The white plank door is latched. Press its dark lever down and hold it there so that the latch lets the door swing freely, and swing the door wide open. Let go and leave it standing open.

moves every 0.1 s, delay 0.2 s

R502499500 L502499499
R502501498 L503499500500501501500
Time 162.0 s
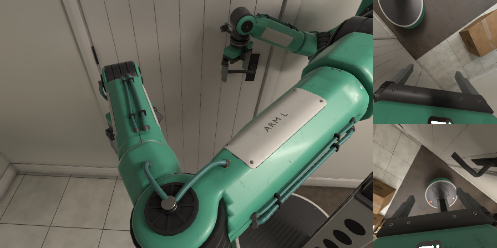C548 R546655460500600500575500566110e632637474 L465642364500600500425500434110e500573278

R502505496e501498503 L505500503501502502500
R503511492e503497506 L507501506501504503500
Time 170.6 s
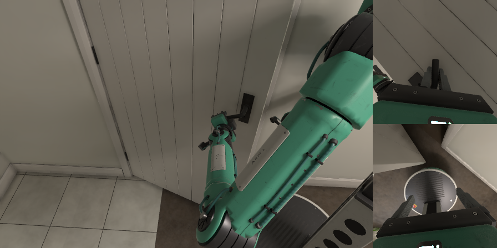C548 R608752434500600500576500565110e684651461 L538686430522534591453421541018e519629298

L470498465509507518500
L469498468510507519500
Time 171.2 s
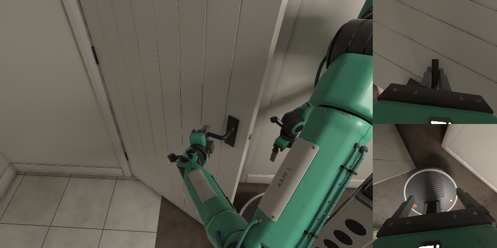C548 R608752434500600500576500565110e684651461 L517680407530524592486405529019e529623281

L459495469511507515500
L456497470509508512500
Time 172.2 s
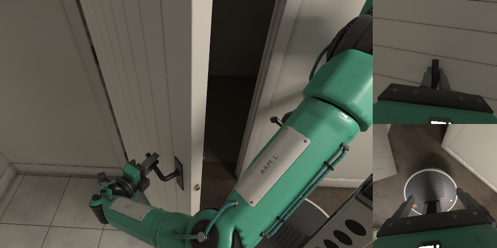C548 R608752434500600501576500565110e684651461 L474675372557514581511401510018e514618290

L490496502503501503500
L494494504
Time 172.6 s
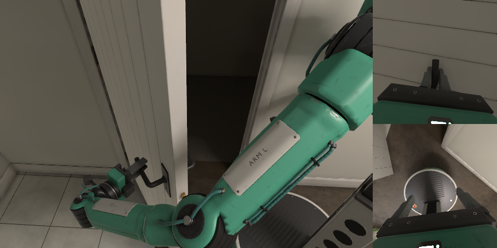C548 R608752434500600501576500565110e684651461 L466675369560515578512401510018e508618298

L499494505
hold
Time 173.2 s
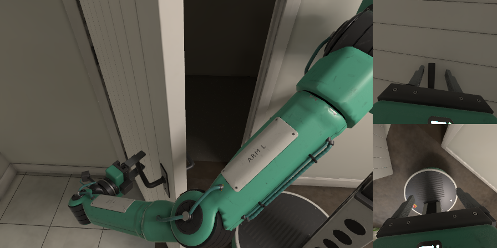C548 R608752434500600500576500565110e684651461 L465673370560515579514401508055e508618299

hold
L502499501
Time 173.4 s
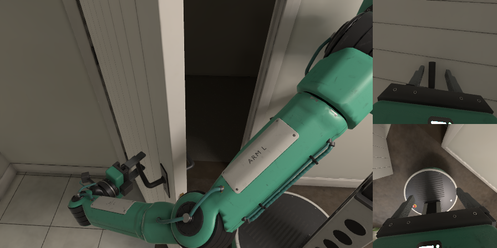C548 R608752434500600500576500565110e684651461 L465673370560515579514401508055e508618298

L502499499
L499498496
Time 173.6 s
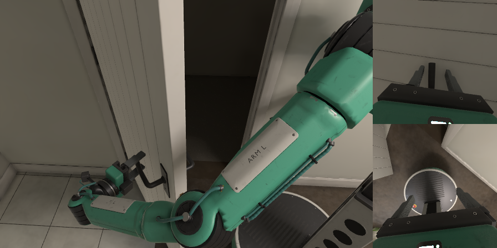C548 R608752434500600500576500565110e684651461 L465673371560515579514401508055e508618299

L496497491
L492496484500499500500
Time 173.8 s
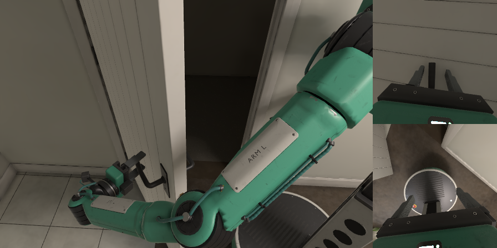C548 R608752434500600500576500565110e684651461 L465673370560514579514401507055e508618298

L490495476501498500500
L489495468501493501500
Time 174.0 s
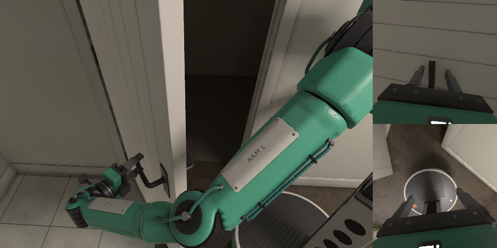C548 R608752434500600500576500565110e684651461 L464673368560515579514401508055e507618299

L492496462502487501500
L499497459503483501500
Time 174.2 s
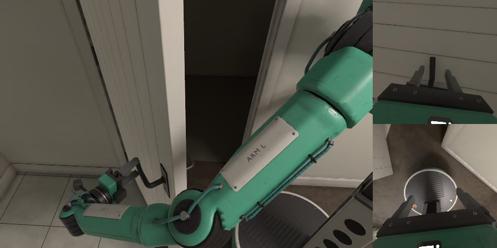C548 R608752434500600500576500565110e684651461 L461672362558514580514401507055e507617298

L507499460505481500500
L514501462506481499500
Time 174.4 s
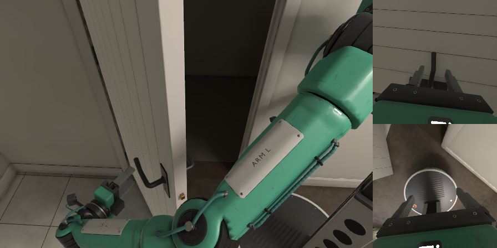C548 R607752434500600500576500565110e684651461 L459671353548513587514401507055e509615293

L521505466507482498493e539503468
L528508470508483498500
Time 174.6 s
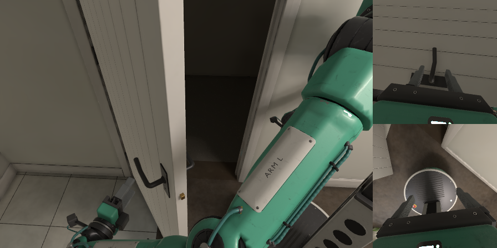C548 R608752434500600500576500565110e684651461 L460672344535510593513401505055e515613284

L534511474509483498483
L540512478510483498500
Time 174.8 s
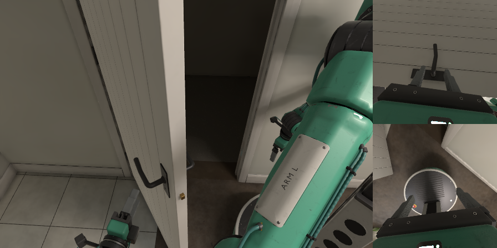C548 R608752434500600500576500565110e684651461 L465673337522504597510401502048e523613276

L544514483510483497483
L547515491510483498500
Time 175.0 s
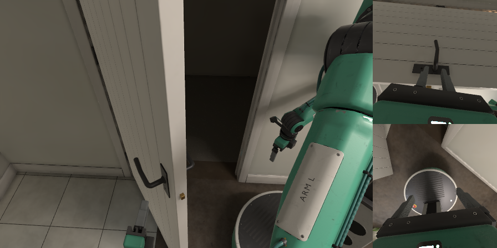C548 R608752434500600500576500565110e684651461 L472676332509498600509400497032e534614270

L548517498509483498485
L547518506508483498500
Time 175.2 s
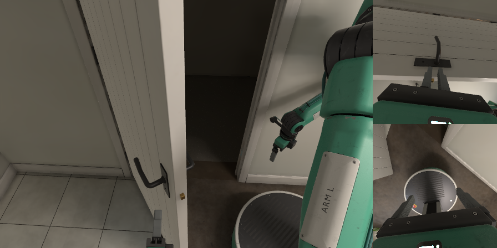C548 R608752434500600500576500565110e684651461 L482679328496490599508401491015e546617266

L545518513507482498500
L539519522505482498500
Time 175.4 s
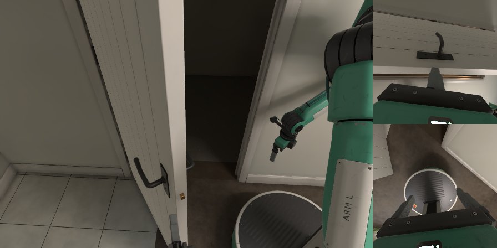C548 R608752434500600500576500565110e684651461 L492683328483484597508401485000e559621265

L532519529504482497500
L520518536503481497500
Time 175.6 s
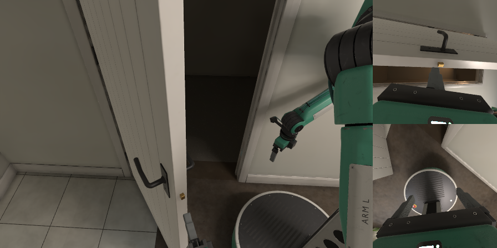C548 R608752434500600500576500565110e684651461 L502687332470480593509402482000e573625267

L509517540502481497500
L494515540502481498500
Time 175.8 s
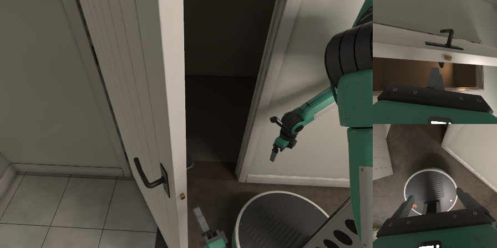C548 R608752434500600500576500565110e684651461 L508691338456478587509402481000e584630272

L483513537501482498500
L475509529501483498500
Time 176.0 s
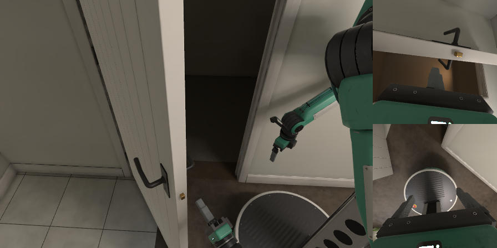C548 R608752434500600500576500565110e684651461 L508694347444478580510402481000e593635279

L473506518500485498500
L476503506500488499500
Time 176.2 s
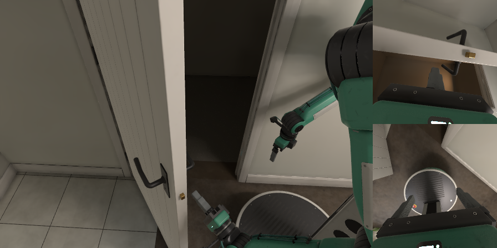C548 R608752434500600500576500565110e684651461 L504697355434478571512402481000e598641289

L479500497500491499500
L479500490499493499500
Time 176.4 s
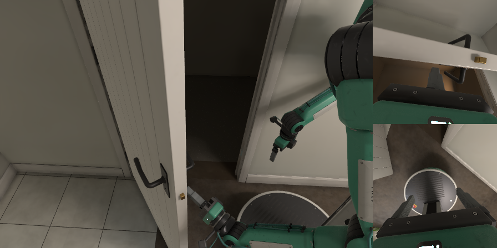C548 R608752434500600500576500565110e684651461 L498698359426479564512402482000e599645297

L474499485498494499500
L467499481498494498500
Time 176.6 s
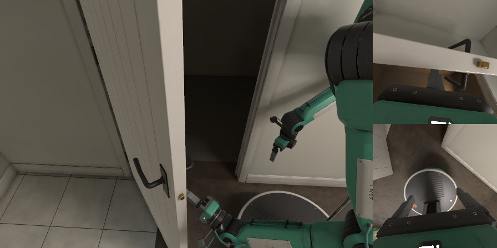C548 R608752434500600500576500565110e684651461 L494698358422480559513402483000e600646300

L461499478497494498500
L456499476497493498500
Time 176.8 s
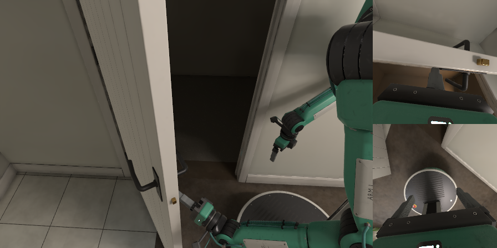C548 R608752434500600500576500565110e684651461 L488698354420481556513402485000e598647301

L454499475497492497500e474503498
L452499476497492497500
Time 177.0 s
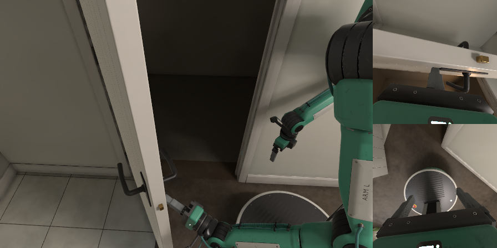C548 R608752434500600500576500565110e684651461 L479698349417484553512401488000e594648301

L451499478497492497500
L450499479497492496500
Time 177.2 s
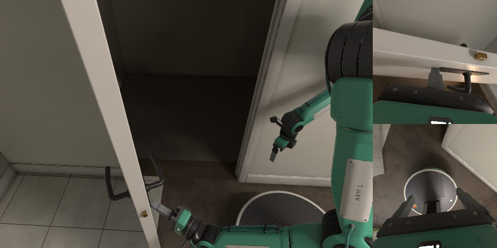C548 R608752434500600500576500565110e684651461 L468699344413487548510401491000e588649301

L450499481497492496500
L450499482497492497500
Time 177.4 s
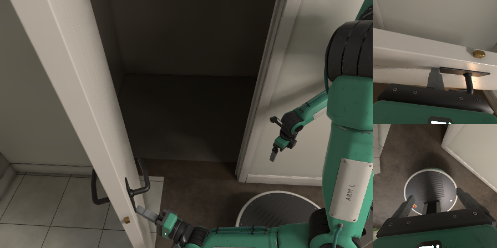C548 R608752434500600500576500565110e683651461 L457699340410490543509401494000e581650301

L450499485497492497500
L450499486497492496500
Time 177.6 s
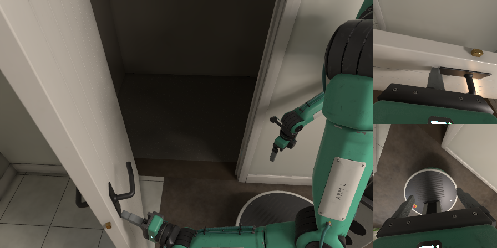C548 R608752434500600500576500565110e683651461 L446699336408493538506400496000e574651303

L451498488497492496500
L454498490497492497500
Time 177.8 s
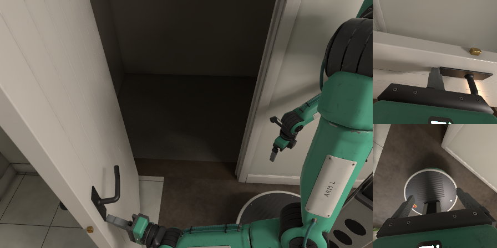C548 R608752434500600500576500565110e684651461 L434699333406496533504400499000e566651306

L458498492498493497500
L463499494499494497500
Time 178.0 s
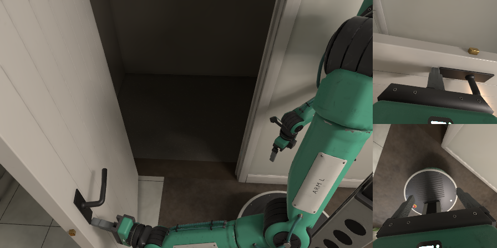C548 R608752434500600500576500565110e684651461 L424699331404499528501400501000e557651309

L467498495499495497500
L471498496498495497500
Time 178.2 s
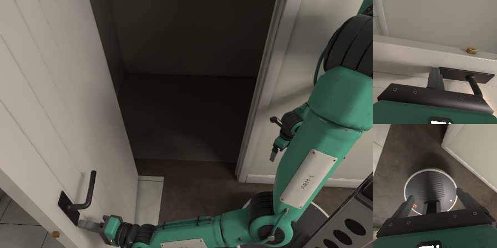C548 R608752434500600500576500565110e684651461 L414699329403501523499400503000e549650312

L475498497498496498500
L480498498499497499500
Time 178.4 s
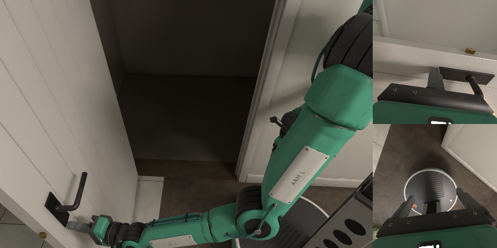C548 R608752434500600500576500565110e684651461 L407699328402503520497400504000e542649315

L484499499500497499500
L489499499500498499500
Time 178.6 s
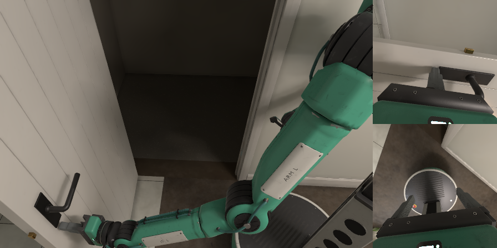C548 R608752434500600500576500565110e684651461 L402699328402505517496400505000e536647318

L494498499499499499500
L498498500
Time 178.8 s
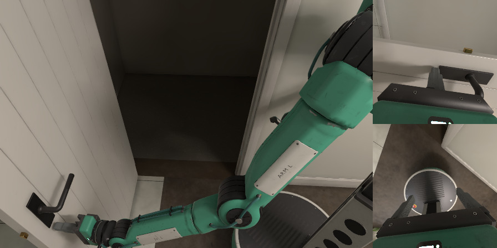C548 R608752434500600500576500565110e684651461 L398699328401506515495400504000e531645321

hold
hold
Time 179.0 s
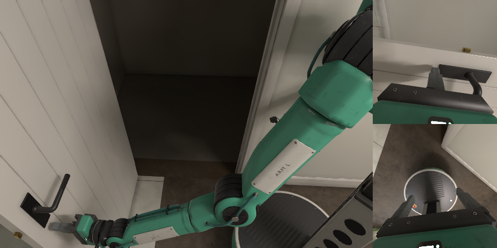C548 R608752434500600500576500565110e684651461 L397699328401506514494400505000e529645321

hold
hold
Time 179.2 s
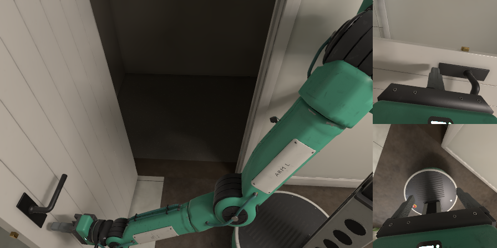C548 R608752434500600500576500565110e684651461 L397699328401506514494400505000e529644322

hold
L503498501
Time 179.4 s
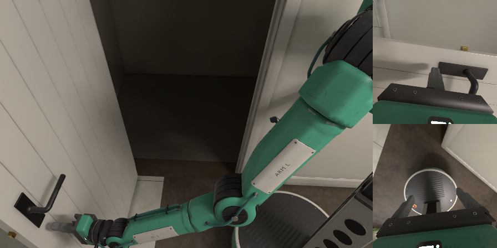C548 R608752434500600500576500565110e684651461 L397699328401506514494400505000e529644322

hold
hold
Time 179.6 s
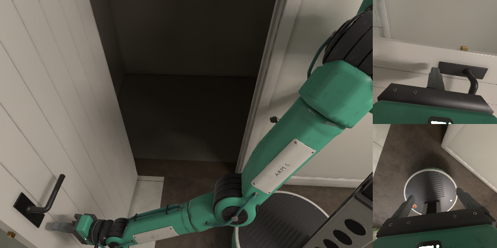C548 R608752434500600500576500565110e684651461 L397699328401507514494400505000e529644322

hold
L507498500
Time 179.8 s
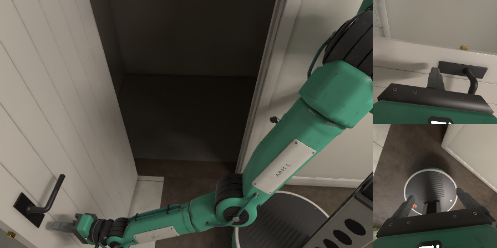C548 R608752434500600500576500565110e684651461 L397699328401507514494400505000e529645322

L515498499500500500540
L527498498500500500540
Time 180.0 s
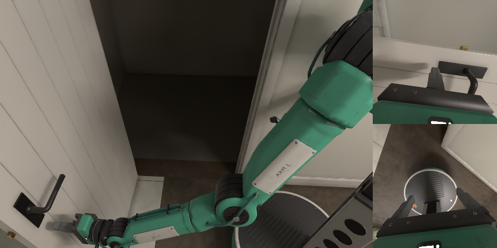C548 R608752434500600500576500565110e684651461 L397699328401506514494400505000e529645322

L537497497500500500540
L547497496501500500540
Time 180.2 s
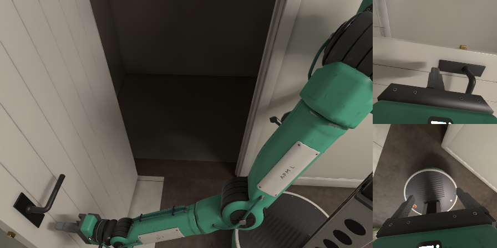C548 R607752434500600500576500565110e684651461 L401699328401507514494400505008e533647321

L551497496501500501540
L548497496500500501540
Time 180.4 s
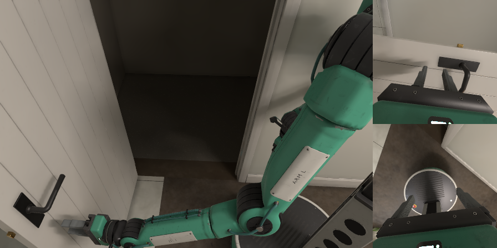C548 R608752434500600500576500565110e684651461 L410699327401507514493400505050e543650318

L541498497500500501531
L530498497
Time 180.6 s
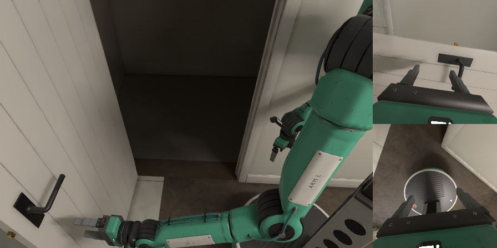C548 R608752434500600500576500565110e684651461 L421698326401507514494400505089e555653315

L519499499
L509498499
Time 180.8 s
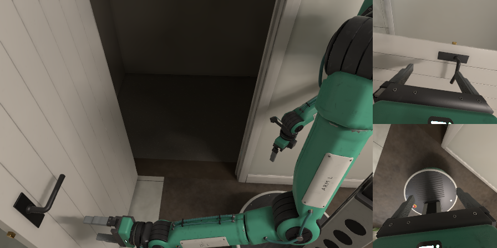C548 R608752434500600500576500565110e684651461 L429698325401507514494400505110e565654314

hold
hold
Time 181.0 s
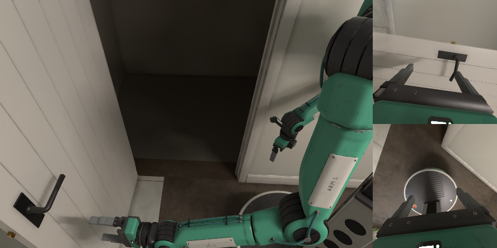C548 R608752434500600500576500565110e684651461 L432698325401507514494400505110e569654314

hold
hold
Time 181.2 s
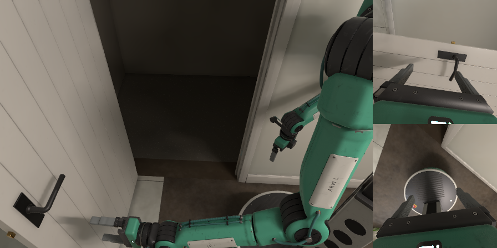C548 R608752434500600500576500565110e684651461 L432698324401506514494400505110e570654313

hold
hold
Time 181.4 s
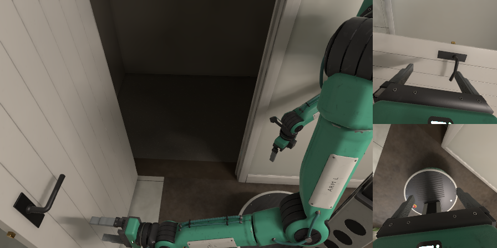C548 R608752434500600500576500565110e684651461 L432698324401506514494400505110e570654313

hold
hold
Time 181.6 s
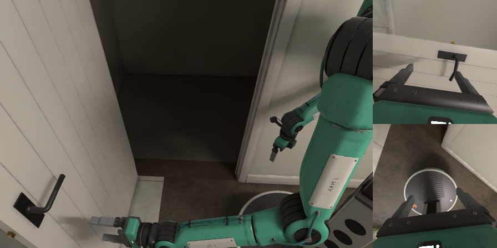C548 R608752434500600500576500565110e684651461 L432698324401506514494400505110e570654313

hold
hold
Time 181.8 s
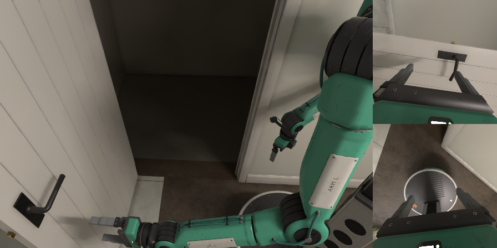C548 R608752434500600500576500565110e684651461 L432698324401506514494400505110e570654313

done
